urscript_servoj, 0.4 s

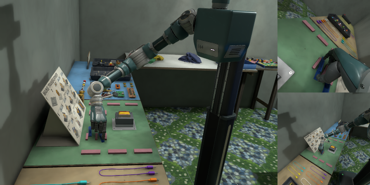R joints 36 36 -55 60 94 -57 -82, 530 -177 23, 1 0 -100, 17 99 0, 40, tips 15 9 124, 16 84 126, 6 44 74, -10 40 66, -22 39 60. Torso joints 870. Base. Camera 897 803 644, -47 -81 -35, -88 48 7
servoj([0.6358, 0.6284, -0.9583, 1.0444, 1.6475, -0.9868, -1.4377])
rq_move(149)
set_thumb([0.015, 0.009, 0.124])
set_index([0.016, 0.084, 0.126])
set_middle([0.006, 0.044, 0.074])
set_ring([-0.010, 0.040, 0.066])
set_little([-0.022, 0.039, 0.060])
set_torso([0.870])
set_base([0.000, 0.000, 0.0000])

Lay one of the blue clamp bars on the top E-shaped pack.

servoj([0.6349, 0.6263, -0.9578, 1.0405, 1.6472, -0.9855, -1.4413])
rq_move(164)
set_thumb([0.015, 0.015, 0.124])
set_index([0.016, 0.079, 0.126])
set_ring([-0.010, 0.040, 0.067])
set_little([-0.021, 0.040, 0.060])
set_base([0.000, 0.000, -0.0002])
